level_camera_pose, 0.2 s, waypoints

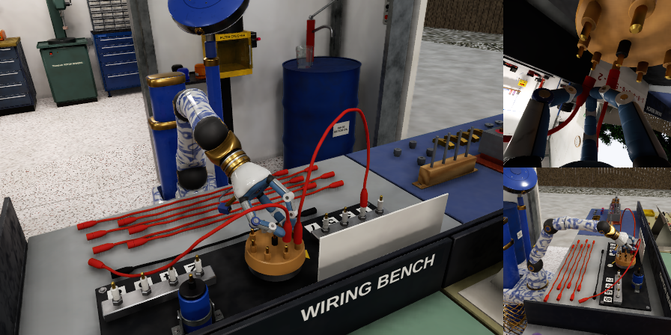R 49 437 608, 59 58 -57, 74 -10 67, 9, tips 0 -16 145, 8 9 145, -3 9 142. Base. Camera 592, -2 45 89, 100 4 0
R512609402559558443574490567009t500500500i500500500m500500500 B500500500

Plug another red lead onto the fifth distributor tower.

R512613403553546428581497558012t501523487i476482479m516483484
